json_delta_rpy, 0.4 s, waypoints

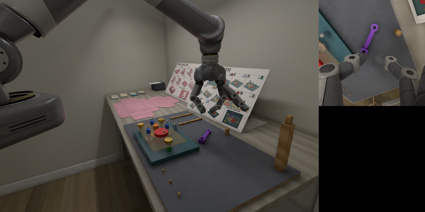R 547 -378 146, 0 0 -100, 37 -93 0, 14, tips 0 -23 174, 30 118 163, 0 14 175, -30 122 159. Base. Camera -63 -547 374, 79 52 -32, 53 -85 -8

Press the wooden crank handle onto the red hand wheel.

{"arm": {"position": {"x": 47.0, "y": -49.8, "z": -19.8}, "rotation": {"roll": 0.2, "pitch": -0.4, "yaw": -12.2}, "grip": 0.18, "thumb": {"thumb_x": 0.0, "thumb_y": -3.0, "thumb_z": 1.0}, "index": {"index_x": 0.0, "index_y": 7.5, "index_z": -6.9}, "middle": {"middle_x": 0.0, "middle_y": 10.7, "middle_z": 3.7}, "ring": {"ring_x": 0.0, "ring_y": 2.0, "ring_z": -1.8}}}
